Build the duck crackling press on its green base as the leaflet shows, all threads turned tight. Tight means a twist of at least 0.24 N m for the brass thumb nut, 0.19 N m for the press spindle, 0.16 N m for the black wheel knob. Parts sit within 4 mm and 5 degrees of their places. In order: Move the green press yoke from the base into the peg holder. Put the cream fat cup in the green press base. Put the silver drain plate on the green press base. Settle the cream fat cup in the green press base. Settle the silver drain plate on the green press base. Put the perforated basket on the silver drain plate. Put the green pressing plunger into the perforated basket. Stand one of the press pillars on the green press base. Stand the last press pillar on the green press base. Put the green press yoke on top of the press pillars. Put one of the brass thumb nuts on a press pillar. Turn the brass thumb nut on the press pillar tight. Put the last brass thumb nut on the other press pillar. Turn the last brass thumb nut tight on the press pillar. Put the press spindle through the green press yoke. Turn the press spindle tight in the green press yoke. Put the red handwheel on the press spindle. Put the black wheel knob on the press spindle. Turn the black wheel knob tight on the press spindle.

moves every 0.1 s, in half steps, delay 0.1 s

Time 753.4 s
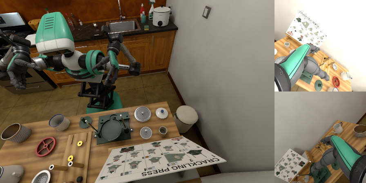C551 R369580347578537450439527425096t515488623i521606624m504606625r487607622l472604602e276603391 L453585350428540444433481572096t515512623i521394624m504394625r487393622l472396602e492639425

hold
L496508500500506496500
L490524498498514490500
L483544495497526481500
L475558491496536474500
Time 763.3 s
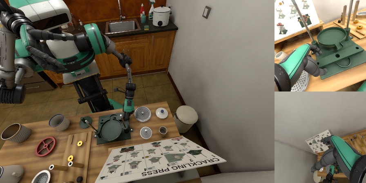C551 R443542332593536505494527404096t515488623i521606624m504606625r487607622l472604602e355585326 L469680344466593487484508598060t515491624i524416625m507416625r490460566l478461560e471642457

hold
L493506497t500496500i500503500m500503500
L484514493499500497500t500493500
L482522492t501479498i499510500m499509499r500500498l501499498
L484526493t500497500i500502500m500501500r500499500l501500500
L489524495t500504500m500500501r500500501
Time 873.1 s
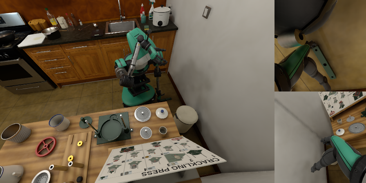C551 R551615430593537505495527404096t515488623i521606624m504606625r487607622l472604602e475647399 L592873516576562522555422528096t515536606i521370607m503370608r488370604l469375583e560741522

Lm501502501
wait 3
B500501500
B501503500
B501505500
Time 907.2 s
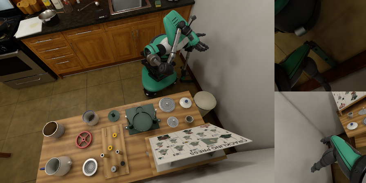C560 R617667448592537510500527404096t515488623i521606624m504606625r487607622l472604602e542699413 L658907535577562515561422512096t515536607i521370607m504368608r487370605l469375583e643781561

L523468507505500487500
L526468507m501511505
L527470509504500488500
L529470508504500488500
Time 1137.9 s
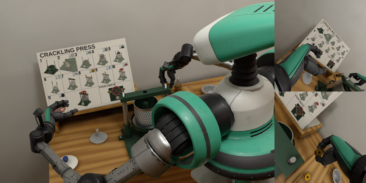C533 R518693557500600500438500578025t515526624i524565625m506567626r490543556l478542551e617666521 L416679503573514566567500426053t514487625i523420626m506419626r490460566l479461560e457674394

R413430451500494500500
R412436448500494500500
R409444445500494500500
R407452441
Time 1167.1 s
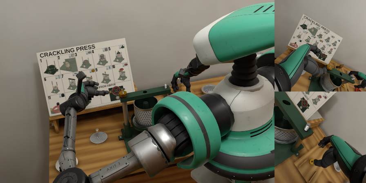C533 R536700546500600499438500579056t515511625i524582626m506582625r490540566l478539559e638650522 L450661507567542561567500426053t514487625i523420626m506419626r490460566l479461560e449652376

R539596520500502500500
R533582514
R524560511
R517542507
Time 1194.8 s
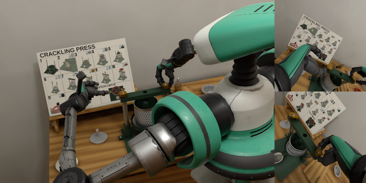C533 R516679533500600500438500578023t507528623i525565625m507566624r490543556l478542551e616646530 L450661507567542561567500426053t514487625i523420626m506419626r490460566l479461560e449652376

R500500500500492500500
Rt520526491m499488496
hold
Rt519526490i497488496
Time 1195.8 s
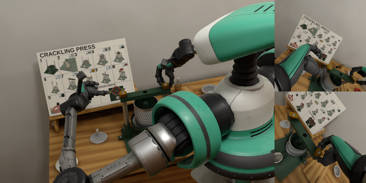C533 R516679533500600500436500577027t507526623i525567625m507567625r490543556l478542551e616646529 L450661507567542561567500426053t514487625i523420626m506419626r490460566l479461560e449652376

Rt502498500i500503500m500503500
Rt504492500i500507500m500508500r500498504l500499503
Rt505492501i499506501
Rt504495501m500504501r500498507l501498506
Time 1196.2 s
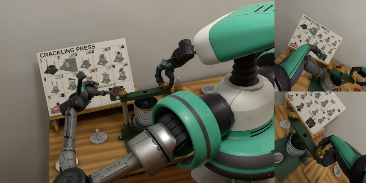C533 R516679533500600500436500577037t511520623i525572625m506573625r490542558l478541552e616646529 L450661507567542561567500426053t514487625i523420626m506419626r490460566l479461560e449652376

Rt503499501r500500504
Ri500501500r500500504l500500503
Rt501501500l500500502
Rr500500502l500500502
hold
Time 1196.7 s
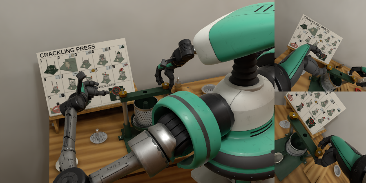C533 R516679533500600500436500577043t515518624i524575625m506575626r490541564l478540558e616646529 L450661507567542561567500426053t514487625i523420626m506419626r490460566l479461560e449652376

Rr500499501
R500492500t500495500i500505500m500505500r500499501
R500480500t500493500i500507500m500507500
R500470500
R498466499
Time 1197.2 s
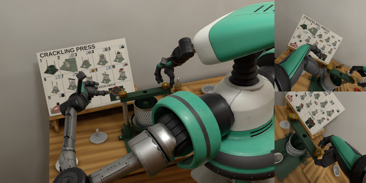C533 R516676533500600500436500577053t514513624i524581626m507581626r490540566l478539559e616645530 L450661507567542561567500426053t514487625i523420626m506419626r490460566l479461560e449652376

R508472511499502502500
R524484534498508503500
R539496565497514505500
R548512591496520507500
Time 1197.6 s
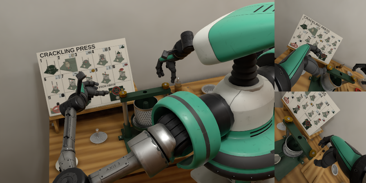C533 R519671537498600499439500579056t514511624i524582625m507582626r490540566l478539559e617644530 L450661507567542561567500426053t514487625i523420626m506419626r490460566l479461560e449652376

R546528606496522507500e549500491
R539542611496524507500e537504491
R532554610496522507500e525510491
R530560606498522508500
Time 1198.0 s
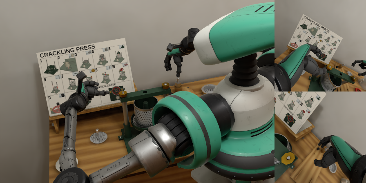C533 R527678559493600496453500588056t514511624i524582625m507582626r490540566l478539559e627644528 L450661507567542561567500426053t514487625i523420626m506419626r490460566l479461560e449652376

R528564605498520508500
R526566604498520508500
R526568602499518506500
R526570602499516506500
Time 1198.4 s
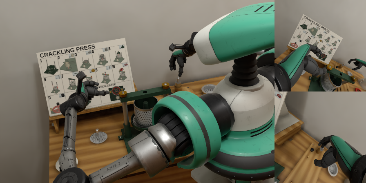C533 R533692581487599495466501594056t514511624i524582625m507582626r490540566l478539559e628648527 L450661507567542561567500426053t514487625i523420626m506419626r490460566l479461560e449652376

R524564596500514504500
R520554582500512504500
R515542563501510503500
R510530544501506503500
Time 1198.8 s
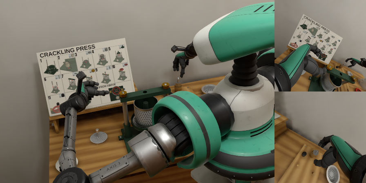C533 R538704600484599494474502597056t514511624i524582625m507582626r490540566l478539559e622652527 L450661507567542561567500426053t514487625i523420626m506419626r490460566l479461560e449652376

R503518527
hold
R499500502
hold
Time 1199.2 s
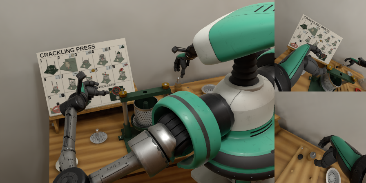C533 R539708605483598495476501597056t514511624i524582625m507582626r490540566l478539559e618653527 L450661507567542561567500426053t514487625i523420626m506419626r490460566l479461560e449652376

hold
hold
R497512498t501505500i500495500m500495500
R496526495t501509500i499496500m500496499
R494542494500502500500t500503500i500498500m500498500e492510498
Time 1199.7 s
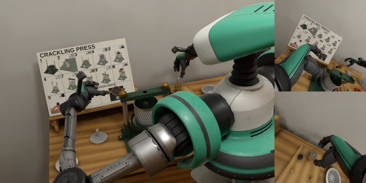C533 R539708605483598495476501597054t515512624i524581625m507581626r490540566l478539559e618653527 L450661507567542561567500426053t514487625i523420626m506419626r490460566l479461560e449652376

R494548494t500505500i500497500m500497500e490512497
R495548497t500499500i500499500m500499500e490512494
R497540498i500499500
R497528498
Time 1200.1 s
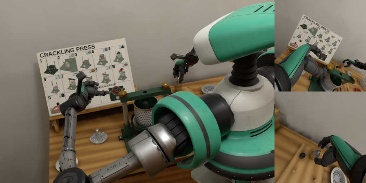C533 R538718604483598495477501597044t515518624i524577626m506577625r490540566l478539559e616656526 L450661507567542561567500426053t514487625i523420626m506419626r490460566l479461560e449652376

R500520500
R500510500
hold
hold
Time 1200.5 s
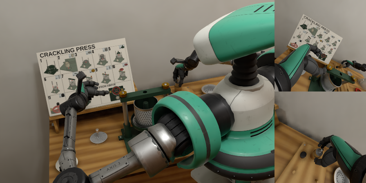C533 R537723604483598495477501597046t515517624i524577626m506577625r490540566l478539559e614658526 L450661507567542561567500426053t514487625i523420626m506419626r490460566l479461560e449652376

hold
Rt500502500i500497500m500497500
Rt500508500i500491500m500492500
Rt500512500i500488500m500488500
Rt500511500i500487500m500488500
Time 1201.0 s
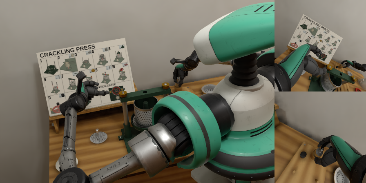C533 R537723603483598495477501597036t515521624i524572626m506572625r490540566l478540559e614658526 L450661507567542561567500426053t514487625i523420626m506419626r490460566l479461560e449652376

Rt500509500i500494500m500495500
Rt500504499i499498499m500498499
Rt501515495i499495497m499495497r500500498l501500498
Rt502523492i498489496m499489495r500500497
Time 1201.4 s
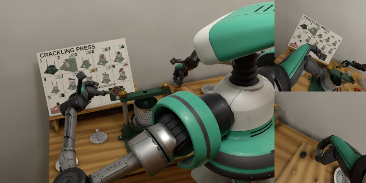C533 R537722603483598495477501597027t515525625i524566626m507567626r490540566l478539559e614658526 L450661507567542561567500426053t514487625i523420626m506419626r490460566l479461560e449652376

Rt503525491i498487496m499488495l501500497
Rm500487495r500500497
Rt502524492i498487496r500500497l500500498
Rl500500498
Rr500500497l500500498
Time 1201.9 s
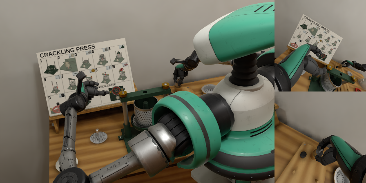C533 R537723603483598495477501597024t515527624i524566625m506567625r490540561l479540556e614658526 L450661507567542561567500426053t514487625i523420626m506419626r490460566l479461560e449652376

R500494500
R500470500r500501497l500501498
R497440498
R492410486
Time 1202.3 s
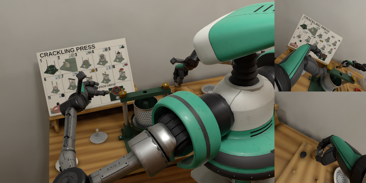C533 R537721603483598495477501597024t515527624i524566625m506567625r490540559l479540553e615657526 L450661507567542561567500426053t514487625i523420626m506419626r490460566l479461560e449652376

R483396470500496500500r499501499l500501498
R466402442500494500500
R451416420500492500500
R444426407500490500500r500501499e506480506
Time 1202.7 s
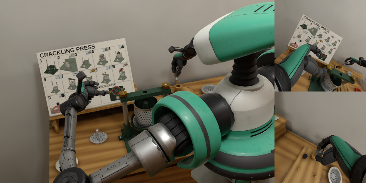C533 R533702597483598495475500597024t515527624i524566625m506567625r490541557l478541551e619652527 L450661507567542561567500426053t514487625i523420626m506419626r490460566l479461560e449652376

R443428406498490499500e496478507
R444430404498490499500e484482507
R441430405498490499500e475484507
R439430404500488500500e468484507
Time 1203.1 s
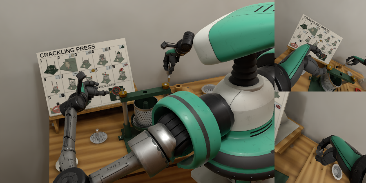C533 R522687578484598494469500595024t515527624i524566625m506567625r490542556l478541551e619648529 L450661507567542561567500426053t514487625i523420626m506419626r490460566l479461560e449652376

R439432404500488500500e459484507
R438434401500490500500e450482507
R440434402498490499500e444480505
R441438401498490499500e439480502
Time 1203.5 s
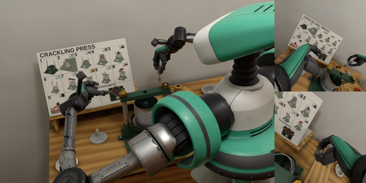C533 R510673559484598494462500593024t515527624i524566625m506567625r490542556l478541551e611645530 L450661507567542561567500426053t514487625i523420626m506419626r490460566l479461560e449652376

R441446401500490500500e438482500
R449464407500490500500e445486496
R461482418500490500500
R472492439
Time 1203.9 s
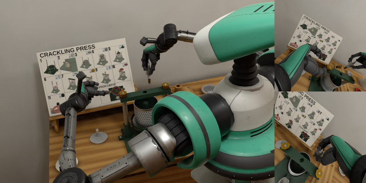C533 R498663539485599493456500590024t515527624i524566625m506567625r490542556l478541551e599641530 L450661507567542561567500426053t514487625i523420626m506419626r490460566l479461560e449652376

R483500456500496500500
R494502478498496499500
hold
hold
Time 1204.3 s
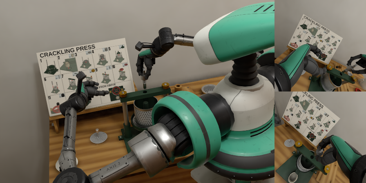C533 R494663529485599492452500588024t515527624i524566625m506567625r490542556l478541551e594641529 L450661507567542561567500426053t514487625i523420626m506419626r490460566l479461560e449652376

hold
R500498500
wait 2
R501498498
R500502496
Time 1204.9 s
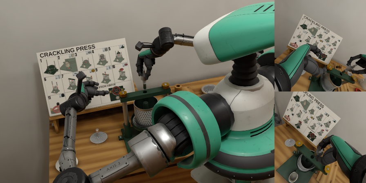C533 R494663529485599491452500588024t515527624i524566625m506567625r490542556l478541551e594641529 L450661507567542561567500426053t514487625i523420626m506419626r490460566l479461560e449652376

R498504495
R498504495501500498500
R498504495
R499504493503500499500
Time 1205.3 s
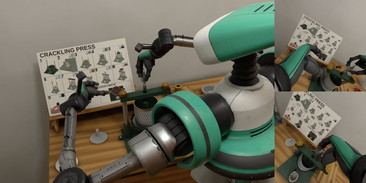C533 R493664528486599492452500588024t515527624i524566625m506567625r490542556l478541551e593642529 L450661507567542561567500426053t514487625i523420626m506419626r490460566l479461560e449652376

R499506493
R499506497
R500510500
R500510500
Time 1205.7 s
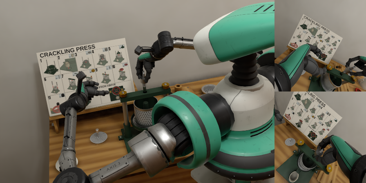C533 R493665527486599493452499588024t515527624i524566625m506567625r490542556l478541551e593642529 L450661507567542561567500426053t514487625i523420626m506419626r490460566l479461560e449652376

R501510498
R503510499
R502510501
R500510500
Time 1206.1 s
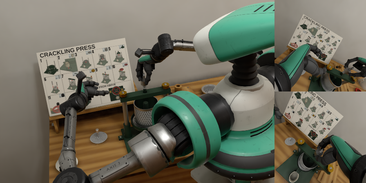C533 R493668527486599493452500588024t515527624i524566625m506567625r490542556l478541551e593644529 L450661507567542561567500426053t514487625i523420626m506419626r490460566l479461560e449652376

R500510500
R500508500
R500508500
R500510500
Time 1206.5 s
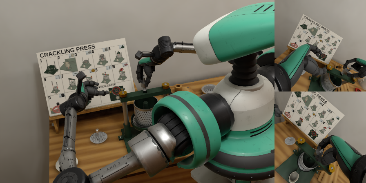C533 R493670527486599493452500588024t515527624i524566625m506567625r490542556l478541551e594645529 L450661507567542561567500426053t514487625i523420626m506419626r490460566l479461560e449652376

R501510498
R503510499
R502510501
R500510500
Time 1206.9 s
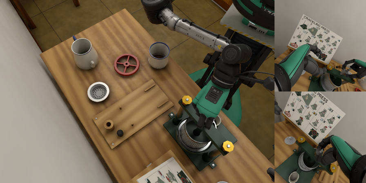C565 R552659299512599490437500423024t515527624i524566625m506567625r490542556l478541551e513631392 L587647266419542540544500590053t514487625i523420626m506419626r490460566l479461560e708637314

R500508500
R501508502
R500506500
R500498500
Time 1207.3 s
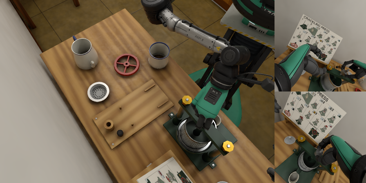C565 R552660299512599489436499423024t515527624i524566625m506567625r490542556l478541551e513632392 L587647266419542540544500590053t514487625i523420626m506419626r490460566l479461560e708637314

hold
hold
hold
hold
hold
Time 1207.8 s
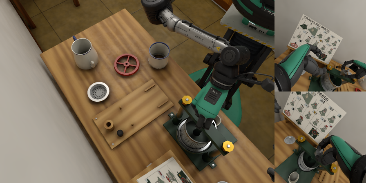C565 R551660299512599490436500423025t515527624i524566625m506567625r490543556l478541551e513632392 L587647266419542540544500590053t514487625i523420626m506419626r490460566l479461560e708637314

R500500500t503522493i498488497m500488496r500501500
Rt501510498i499495499m500494498
Rt500499500i500501500m500501500r500499500
Rr500499500
Rt500499500i500502500m500502500
Rt500499500i500502500m500502500
Rt500497500i500504500m500504500
Rt500490500i500509500m500509500r500500503l500500503
Rt500486500i500514500m500514500r500499504l500499503
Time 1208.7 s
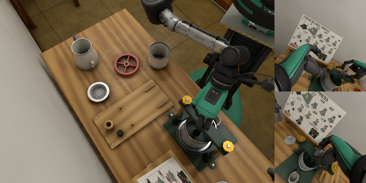C565 R552660299512599490436500423033t514523624i524570625m506572625r490542556l478541551e513632392 L587647266419542540544500590053t514487625i523420626m506419626r490460566l479461560e708637314

Rt501483500i500517500m500516500r500499507l501498506
Rt501483500i500518500m500517500l500499504
Rt500486500i500514500m500513500r500500504l500500503
Rl500500502
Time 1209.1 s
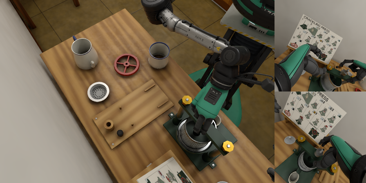C565 R552660299512599490436500423073t515503625i524591626m506592626r490541563l478540557e513633392 L587647266419542540544500590053t514487625i523420626m506419626r490460566l479461560e708637314

Rt500496500r500500502
hold
Rl500500501
hold
R500500497501494502500
R501500494501486504500
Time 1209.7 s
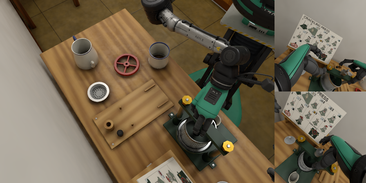C565 R552660299512599490437500423085t515497624i524596626m506596625r490541566l478540559e513633392 L587647266419542540544500590053t514487625i523420626m506419626r490460566l479461560e708637314

R499498493502482506500l501499501
R498498491503480507500
R500498490503480507500
R501500492503480507500
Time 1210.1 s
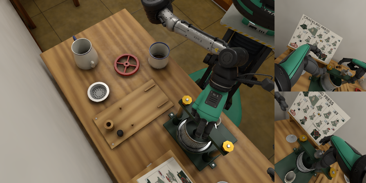C565 R551660297508599493448499415085t515497624i524596626m506596625r490541566l479539560e513632392 L587647266419542540544500590053t514487625i523420626m506419626r490460566l479461560e708637314

R499500493502480506500
R499500493502480506500
R498498491504480505500
R500498490504480505500
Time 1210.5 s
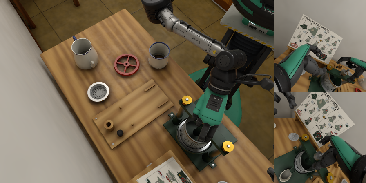C565 R551660295505600497461499408085t515497624i524596626m506596625r490541566l479539560e513631392 L587647266419542540544500590053t514487625i523420626m506419626r490460566l479461560e708637314

R500498490502480506500
R501500492503482507500
R505500483502486506500
R510500468
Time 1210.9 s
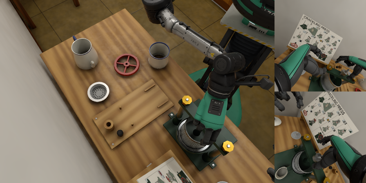C565 R551660293500600500474500404085t515497624i524596626m506596625r490541566l479539560e513630390 L587647266419542540544500590053t514487625i523420626m506419626r490460566l479461560e708637314

R510500461
R508500465t500501500
R497498471t500505501
R487498474t498507501e508490488
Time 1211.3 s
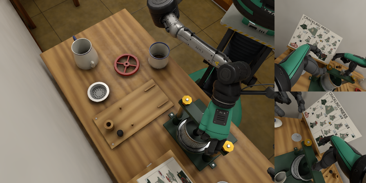C565 R553660287500600500475500403089t517492624i524596626m506596625r490541566l479539560e517629385 L587647266419542540544500590053t514487625i523420626m506419626r490460566l479461560e708637314

R476500480t497507501e502490496
R470500488t495508501
R467500501t492506501
R466502512t488505500
